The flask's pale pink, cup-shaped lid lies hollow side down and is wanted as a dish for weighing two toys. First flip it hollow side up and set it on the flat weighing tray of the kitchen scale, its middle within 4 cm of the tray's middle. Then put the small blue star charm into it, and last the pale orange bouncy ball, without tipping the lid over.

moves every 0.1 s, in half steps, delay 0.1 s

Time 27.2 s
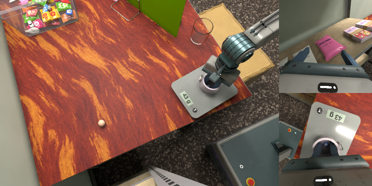C570 R565683319488598484420500560023e649603368 L553627125407537503516533593110e685624158

hold
hold
hold
hold
hold
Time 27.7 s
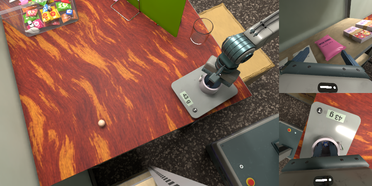C570 R565683319488598484420500560023e649604368 L553627125407537503516533593110e685624158

R501496502
hold
hold
hold
R506470506
R507440510498502501500
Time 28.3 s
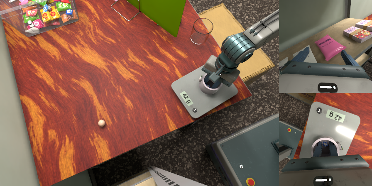C570 R566681320488598484420500561023e649603369 L553627125407537503516533593110e685624158

R502408512497504504500
R489400506497510506529
R450414488494518510500
R412438468493526513500
R381464453491530516500
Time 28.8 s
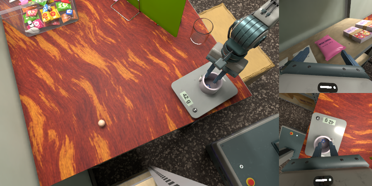C570 R559664319481597483427498568047e641591379 L553627125407537502516533593110e685624158

R371480447491532516500
R368490446489532517500
R368492446490534519500
R371494447492532518500
R371494447492532518500
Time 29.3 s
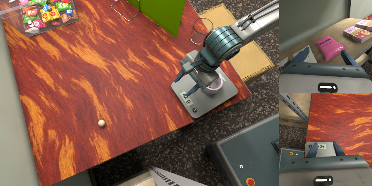C570 R530662308464592482446495584052e630609358 L553627125407537502516533593110e685624158

R370494445492532518500
R370494445492534518500
R370492445492534518500
R371494447492532518500
R371494447490532519500
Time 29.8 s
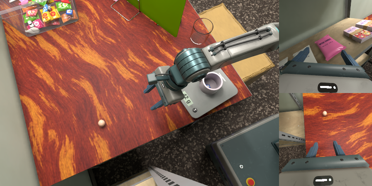C570 R501661297450585487469496595052e614617334 L553627125407537502516533593110e685624158

R372498449492532518500
R371504452492532518500
R375510454493528517500
R391520463495520512500
R415524473
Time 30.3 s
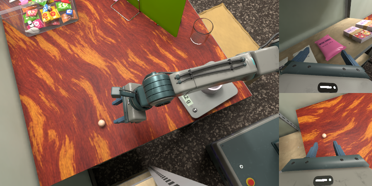C570 R473663286438578494490500600052e595613311 L553627125407537502516533593110e686624158

R449520486
hold
R498502501501500502500
hold
hold
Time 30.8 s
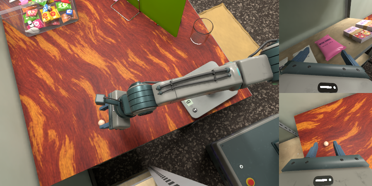C570 R466666285436577495492500600052e589609306 L553627125407537503516533593110e686624158

hold
R502504499 L500496500
R500512500e496512497 Le494514497
R503522501e496526497 Le493524492
R503530501e497538499 Le493534490
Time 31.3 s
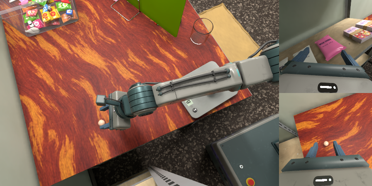C570 R466669284437577495492500600052e589611305 L553627125407537503516533593110e685626158

R503534501e497538499 Le492536489
R503534501e496536497 L502498499e492534489
R503528501e496530497 Le491528491
R503518501e496520497
L503496501
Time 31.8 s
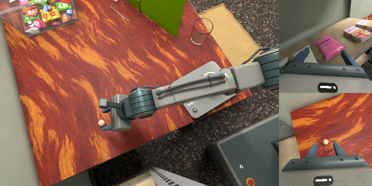C570 R466676285437577495492500600052e589618306 L553627125407537502516533593110e684633156

hold
hold
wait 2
R490514499500500500494
R480530497
R476542497
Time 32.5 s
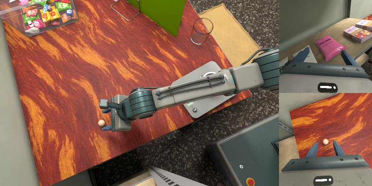C570 R466678285437577495492500600052e587617304 L553627125407537503516533593110e684633156

R476540497
R480536497
R483530498
R492518498
R497506499
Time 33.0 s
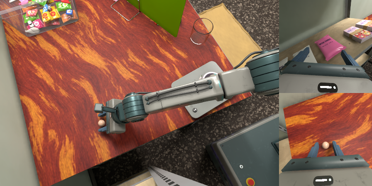C570 R460687284437577495492500600046e578609298 L553627125407537503516533593110e684633156

hold
R503496501500502500491
hold
hold
hold
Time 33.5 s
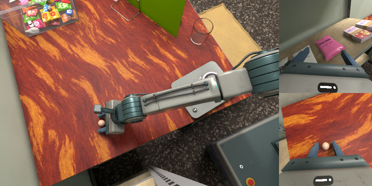C570 R460687284437577495492500600046e577608298 L553627125407537503516533593110e684633156

R503496501500500500491
hold
R503496501500500500491
hold
R503496501500500500491
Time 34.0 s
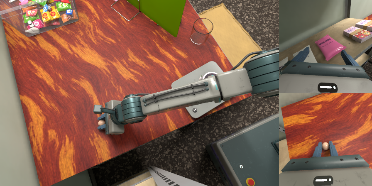C570 R460687284437577496493500600024e577608298 L553627125407537503516533593110e684633156

hold
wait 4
R505494502
hold
hold
hold
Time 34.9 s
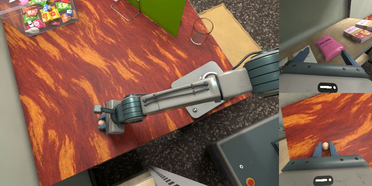C570 R460687284437577496492500600023e578609298 L553627125407537503516533593110e684633156

hold
R507468501
R517438502
R537410509
R559398516
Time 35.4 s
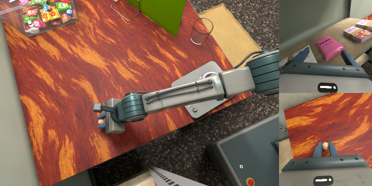C570 R463677285437577496493499600023e584615303 L553627125407537503516533593110e684633156

R584408525
R602426533
R617454539
R624474544499498498500
R631490545501496490500
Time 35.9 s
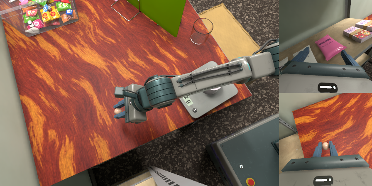C570 R484665291437577495492500600023e605626321 L553627125407537503516533593110e684633156

R635496547503492480500
R636498549505490472500
R636500549507488467500
R636500549508486464500
R636500549508486464500
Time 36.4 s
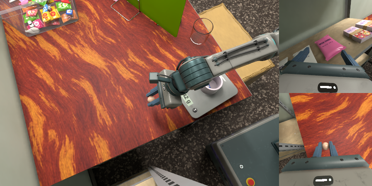C570 R512665302453588495485498599023e621626342 L553627125407537503516533593110e684633156

R638498548508486464500
R639498550508488464500
R639498550508488464500
R639500550508488464500
R639500550508486464500
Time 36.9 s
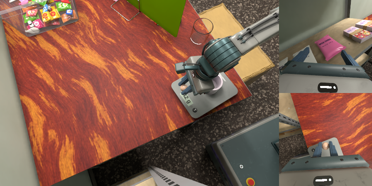C570 R542665312477597497475498597023e631616362 L553627125407537503516533593110e684633156

R636502549508486464500
R620506544505488468500
R599512535505492472500
R563510523504494482500
hold
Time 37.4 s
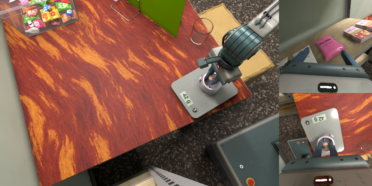C570 R566667321499600500467500594023e637604376 L553627125407537503516533593110e684633156

hold
hold
hold
hold
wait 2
R502498499
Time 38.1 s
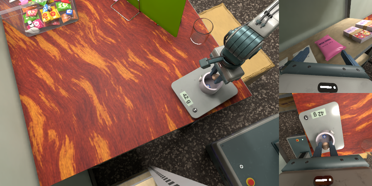C570 R567667321500600500466500594023e637604377 L553627125407537503516533593110e684633156

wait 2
R502520499
R504544498
R504562498
R504564498
R502554499
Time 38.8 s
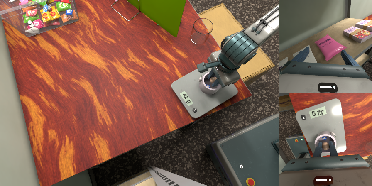C570 R567677321500600500466500594023e641611371 L553627125407537503516533593110e684633156

R502540499500500500510
R502522499500502500504
hold
hold
hold
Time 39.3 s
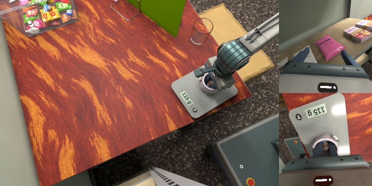C570 R567682320500600500467500594027e643614367 L553627125407537503516533593110e684633156

R503498501
hold
hold
hold
hold
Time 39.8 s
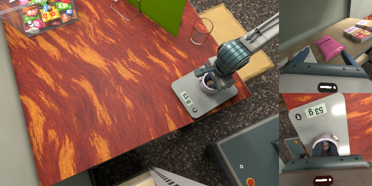C570 R567682321500600500467500594027e643614367 L553627125407537503516533593110e684633156

R502470499
R502440499501500502540
R503412501503498510540
R505402502505500518540
R511400499507500530540
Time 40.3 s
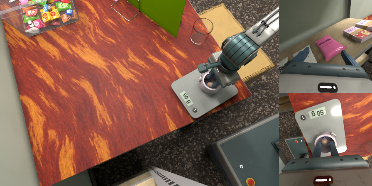C570 R567667321494600502467496594044e640606375 L553627125407537503516533593110e684633156

R516404496509500538540
R519410494509500543540
R520420491508500539533
R515444494505498527500
hold
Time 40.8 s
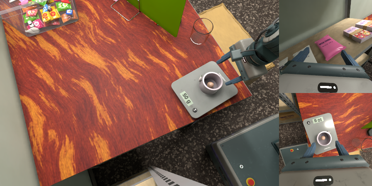C570 R570652320468595508470482594082e640589388 L553627125407537503516533593110e684633156

hold
hold
R502498499
hold
hold
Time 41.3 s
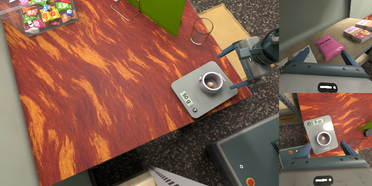C570 R570651320467594508470481593100e640588388 L553627125407537503516533593110e684633156

hold
hold
hold
hold
hold
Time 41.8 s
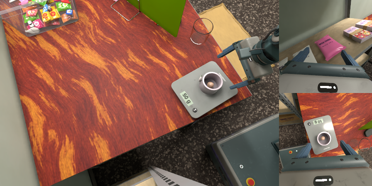C570 R570651320467594508470481593100e640588388 L553627125407537503516533593110e684633156

hold
hold
hold
hold
hold
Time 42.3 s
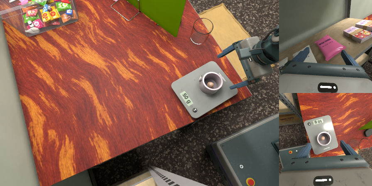C570 R570651320467594508470481593100e640588388 L553627125407537503516533593110e684633156

done
